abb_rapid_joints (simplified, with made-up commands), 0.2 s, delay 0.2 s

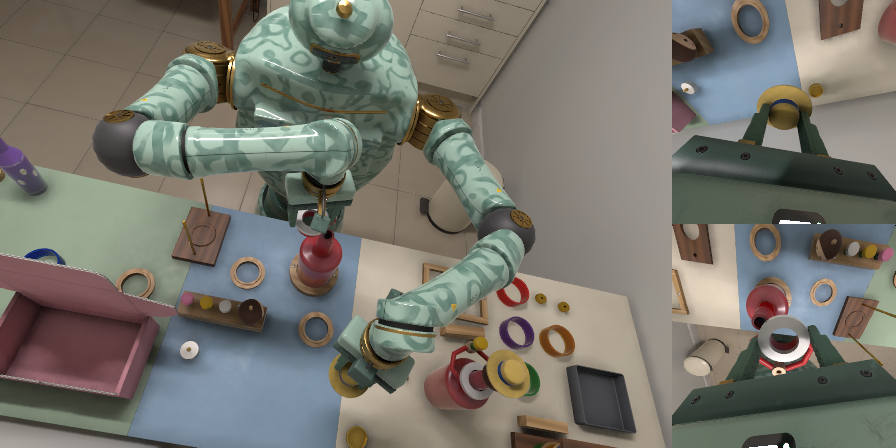R joints 121 10 -78 106 -110 123 39, 370 18 1058, -1 0 -100, 32 -95 -1, 65. L joints 113 26 -86 75 128 -110 55, 627 130 1012, 16 -10 -98, 50 86 0, 39. Torso joints 229. Base. Camera 735 -12 1678, -50 11 -86, -11 98 18
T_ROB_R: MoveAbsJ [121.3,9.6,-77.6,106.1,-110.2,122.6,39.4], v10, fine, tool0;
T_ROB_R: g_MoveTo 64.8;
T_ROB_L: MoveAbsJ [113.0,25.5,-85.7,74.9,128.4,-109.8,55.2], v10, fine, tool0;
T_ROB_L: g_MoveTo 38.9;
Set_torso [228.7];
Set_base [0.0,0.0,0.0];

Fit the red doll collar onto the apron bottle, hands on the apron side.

T_ROB_R: MoveAbsJ [120.0,3.2,-78.3,100.1,-112.8,122.3,39.5], v150, fine, tool0;
T_ROB_R: g_MoveTo 54.8;
T_ROB_L: MoveAbsJ [113.2,25.5,-85.7,74.9,128.4,-109.8,55.3], v10, fine, tool0;
T_ROB_L: g_MoveTo 28.9;
